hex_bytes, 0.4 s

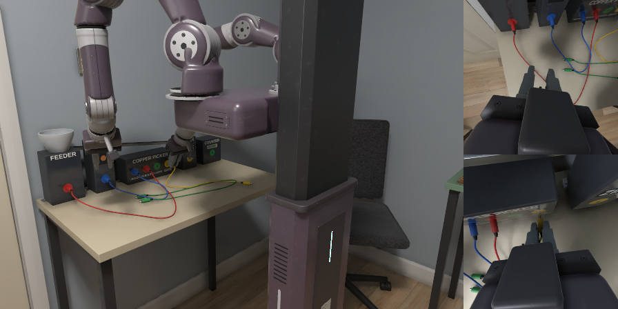R -236 396 1318, -38 84 39, 70 -1 71, 12. L -379 292 969, -24 82 52, 91 0 42, 27. Base. Camera 455, 0 26 96, 100 0 0

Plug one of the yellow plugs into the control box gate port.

84D7FE82D800800800FF1800800800800800800B7C800800800
